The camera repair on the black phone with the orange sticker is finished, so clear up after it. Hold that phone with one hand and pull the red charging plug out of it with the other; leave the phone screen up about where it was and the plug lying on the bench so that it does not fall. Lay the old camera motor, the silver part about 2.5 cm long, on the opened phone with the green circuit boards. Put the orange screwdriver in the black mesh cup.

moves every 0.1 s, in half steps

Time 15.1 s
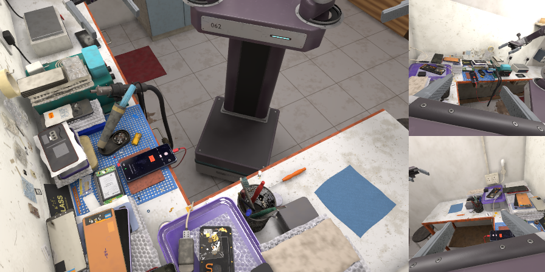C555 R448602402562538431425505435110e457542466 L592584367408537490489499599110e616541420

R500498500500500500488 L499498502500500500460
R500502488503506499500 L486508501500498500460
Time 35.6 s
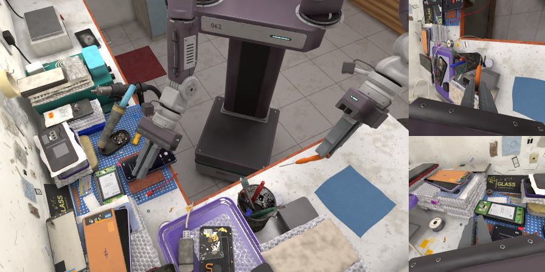C555 R452672335454558432417500556007e488577412 L567638333452578459579558519011e594542408

R401512480500508500500 L473460478464538469500
R420522484498506499500 L466464479464540469500
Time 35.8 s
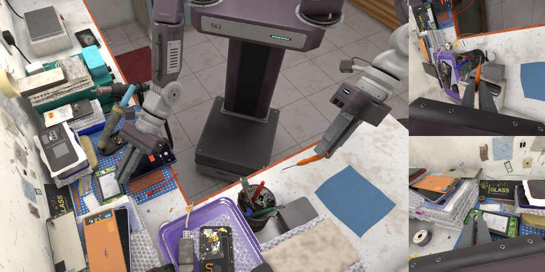C555 R441674332453558434419500558007e482581412 L564634330455578455587550500011e591541410

R444530490497504501500 L459468480463540468500
R468534496 L456474480462538470500
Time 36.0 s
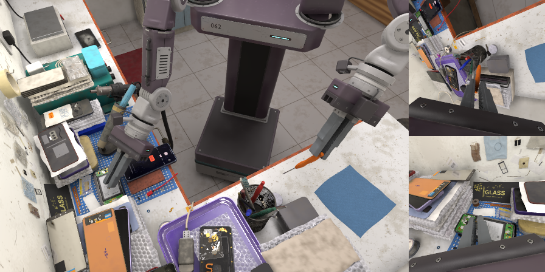C555 R434677331452558434420500559007e478586412 L560631328458577452591537480011e589540412

R487530499499502502500 L456478480464538471500
R498520499 L456478480464538469500
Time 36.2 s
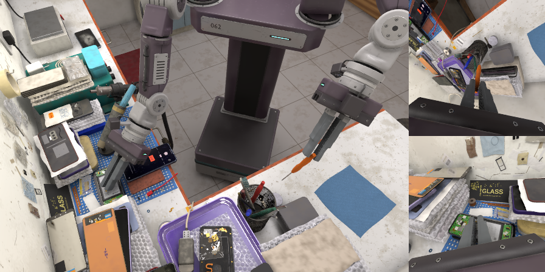C555 R432681331451557434420500560007e477590411 L555629326459574447590523463011e586539412

R503508499 L459480482467534473500
L468484487475526479500
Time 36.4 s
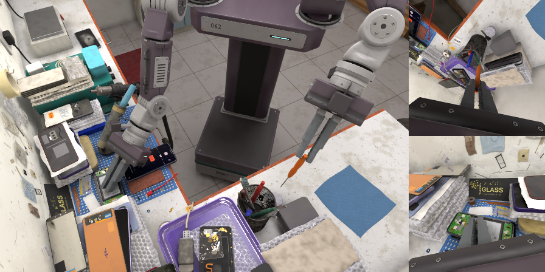C555 R432682331450557435420500560007e477591411 L550627323460572444586508449011e584539413

L482488492486516488500
L494492499493506496500
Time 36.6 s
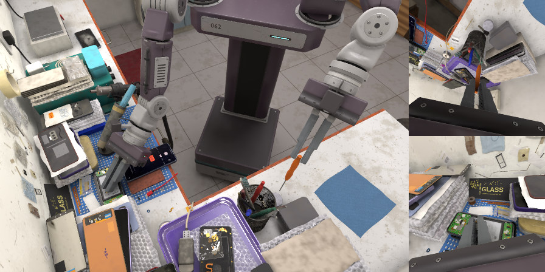C555 R432682331451557434420500560007e477591411 L548626322460571442583501444011e583539413

R501498503
L501498503500500500500
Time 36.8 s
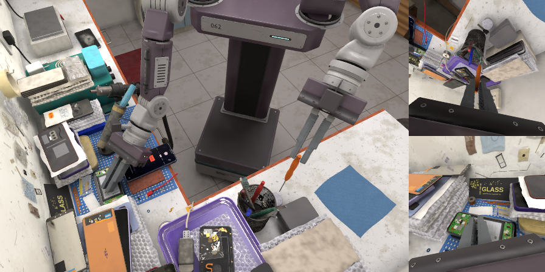C555 R432682331451557434420500560007e477591411 L548625322460570442582500443011e583539413

hold
hold
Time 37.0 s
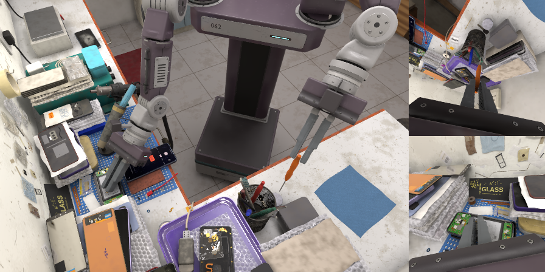C555 R432682331451557434420500560007e477591411 L548625322460571442582500443011e583539413

hold
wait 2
R504498502
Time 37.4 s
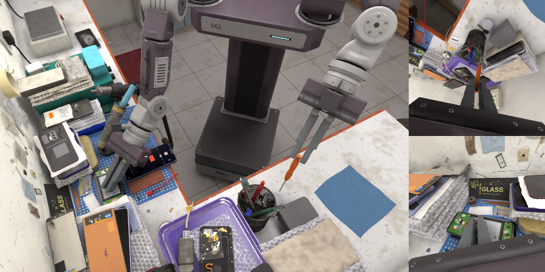C555 R432682331451557434420500560007e477591411 L548626322460571442582500443011e583539413

hold
hold
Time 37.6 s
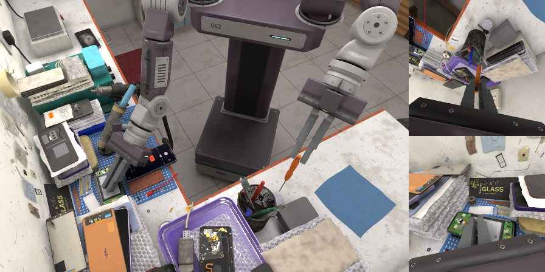C555 R433682331451557434420500560007e478591411 L548626322460571442582500443011e583539413

hold
R499498502500500500513 L492508498503502499500
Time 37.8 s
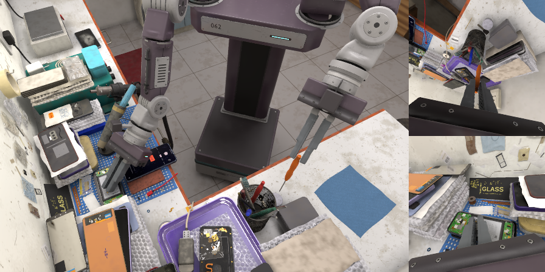C555 R433682331451557434420500560007e478591411 L548626322460571442582500443011e583539413

L482518495505504498500
L477528492507504499500
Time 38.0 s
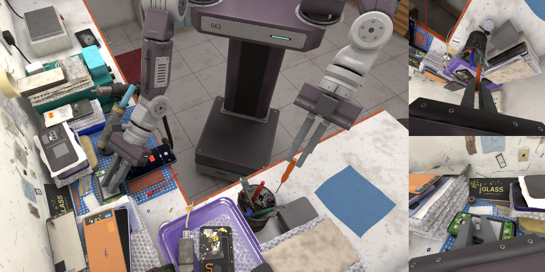C555 R433682331451557434420500560020e478591411 L546628321459573445581501442011e582541411

R502496501 L475536491508504498500
R503486504 L482544490510506499500
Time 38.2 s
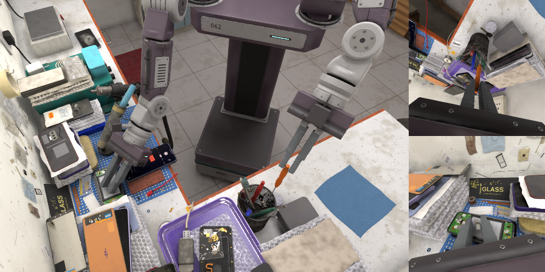C555 R433682331451557434420500560020e478591411 L543633320459575448580503440011e581543407

R505476507 L490548490510506499500
R508462514501500498500 L496550491510504499500
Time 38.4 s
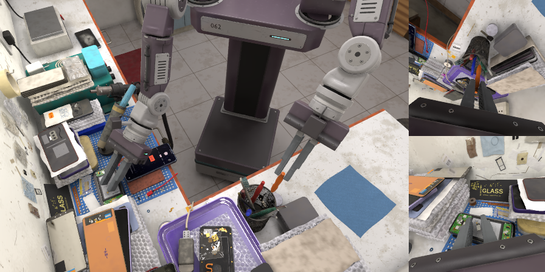C555 R433679331451557434420500560020e478589411 L542639318458577452579505439011e580547403

R514450519 L495550493508504498500
R521442532504500497500 L496550498
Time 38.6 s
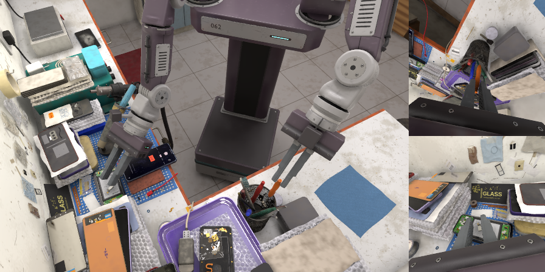C555 R435673334451558435420500560020e479583412 L541644318458579455578506438011e579551399

R529440543506500497500 L497550501
R536438551507500495500 L498544504500500500500
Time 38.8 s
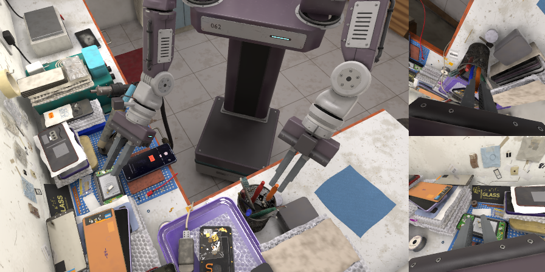C555 R438667339452560436420500560020e480574415 L541650318458579455578506438011e579554397

R539438553508500493500 L498538504
R533448543507502495500 L496532503
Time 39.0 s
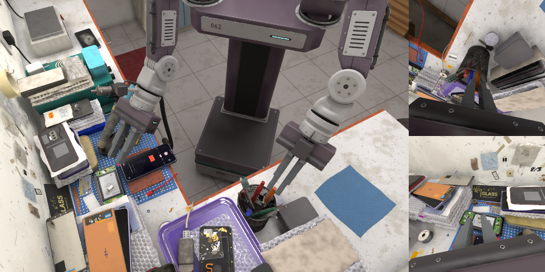C555 R443660344454563437420500560020e482565418 L541654318458579456578506438011e578556395

R522464530 L497528501
R511482517503500499500 L499520502
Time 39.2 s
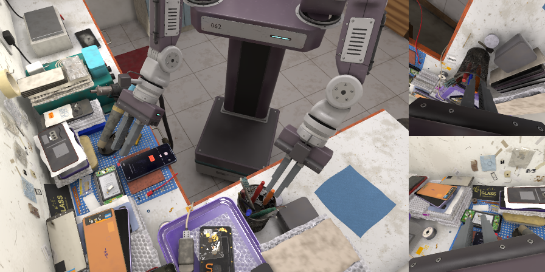C555 R445657346454564438420500560020e484560421 L541657318458579456578506438011e578558394

L499512502
hold
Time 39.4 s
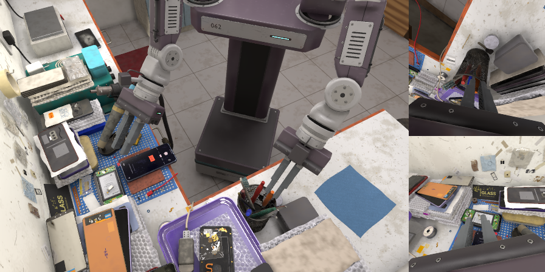C555 R445657347454564438420500560020e485559421 L540658318458579455578506438011e577559393

hold
hold
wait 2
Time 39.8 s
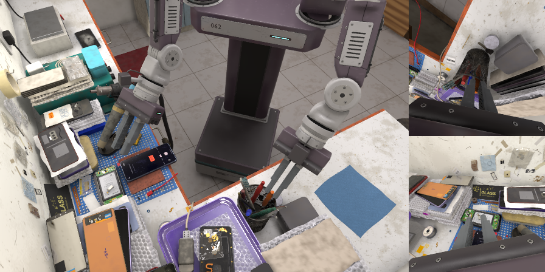C555 R445657347454564439420500560020e484559421 L540658318458579455578506438011e577559393

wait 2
L500498504
hold
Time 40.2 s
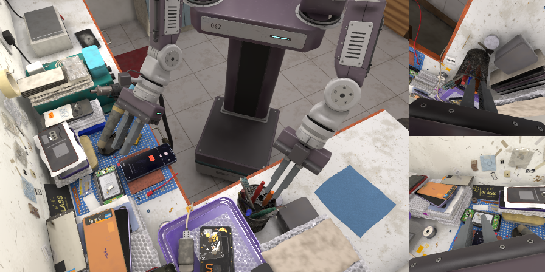C555 R445657347454564439420500560020e485559421 L540658318458579455578506438011e577559393

hold
hold
L499500502500500500510
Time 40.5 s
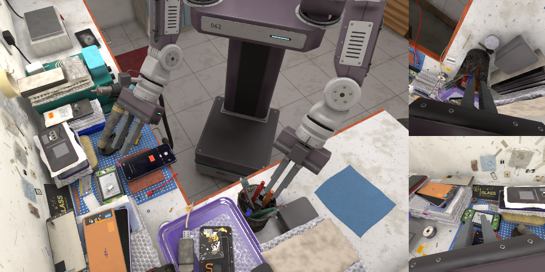C555 R445657347454564439420500560020e485559421 L540658318458579455578506438011e577559393

L499500502500500500508
L501498503
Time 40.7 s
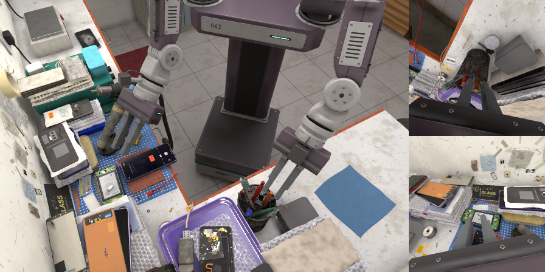C555 R445657347454564439420500560020e485559421 L540658318458579456578506438021e577559393

hold
hold
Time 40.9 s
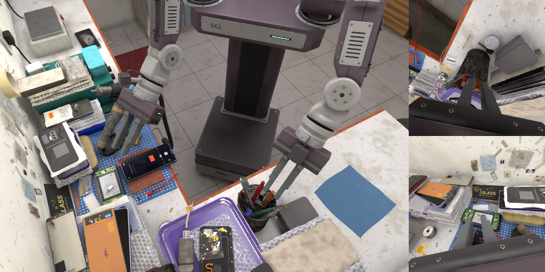C555 R445657347454564439420500560020e485559421 L540658318458579455578506438019e577559393

hold
L503492504
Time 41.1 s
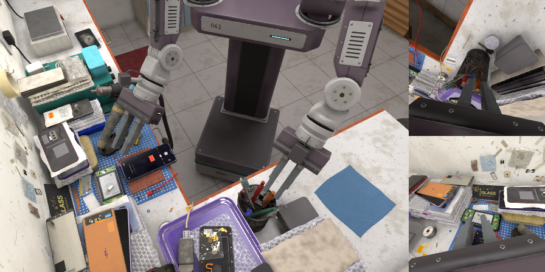C555 R445657347454564439420500560020e485559421 L540658318458579456578506438019e577559393

L505482507
L508468511
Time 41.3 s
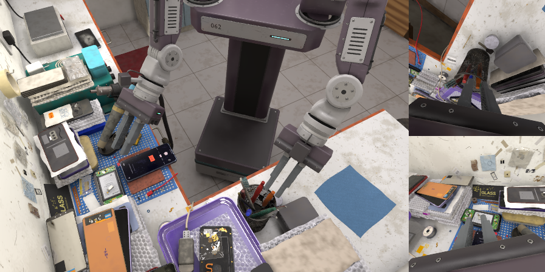C555 R445657347454564439420500560020e485559421 L541656318458579455578506438019e578558394

L511456513
L514450519
